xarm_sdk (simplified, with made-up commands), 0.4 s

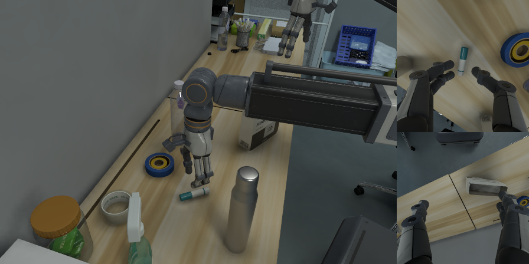R 588 18 304, 0 0 -100, 0 100 0, 126, tips 0 -75 146, 12 74 147, -12 74 147. L 619 443 79, 0 6 -100, 92 -40 -2, 32, tips 0 25 146, 12 -24 146, -12 -23 147. Camera 277 878 628, 48 -64 -60, -78 -62 3
right.set_servo_cartesian([588.2, 17.6, 303.6, -179.9, -0.1, -179.9])
right.set_gripper_position(850)
right.move_thumb(0.0, -74.9, 145.6)
right.move_index(11.5, 73.6, 146.7)
right.move_middle(-11.5, 73.6, 146.7)
left.set_servo_cartesian([618.8, 443.4, 78.6, -178.8, -3.1, 66.7])
left.set_gripper_position(214)
left.move_thumb(0.0, 25.1, 145.6)
left.move_index(11.5, -24.0, 146.3)
left.move_middle(-11.5, -23.3, 146.9)

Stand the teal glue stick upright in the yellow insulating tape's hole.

right.set_servo_cartesian([588.1, 17.7, 303.6, -180.0, -0.1, -179.9])
left.set_servo_cartesian([623.2, 455.4, 83.1, -180.3, 2.9, 70.3])
left.set_gripper_position(213)
left.move_thumb(0.0, 25.7, 145.6)
left.move_index(11.5, -23.8, 146.2)
